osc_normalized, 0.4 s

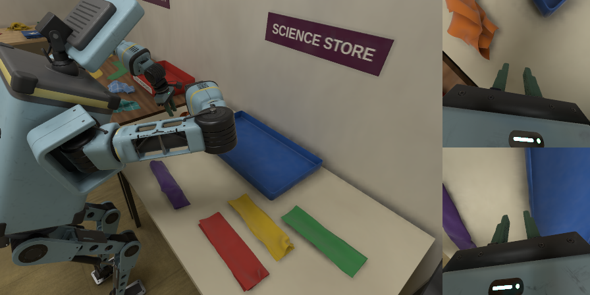R 498 -192 121, 14 0 -99, 99 -2 14, 30. L 533 101 97, 27 -9 -96, -83 -53 -18, 31. Base. Camera -14 -845 714, 54 58 -62, 74 -67 2

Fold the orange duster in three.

[0.000, 0.000, 0.000, 0.000, 0.000, 0.000, 0.46, 0.083, 0.103, -0.061, -0.147, -0.084, 0.410, 0.44, 0.000, 0.000, 0.000]
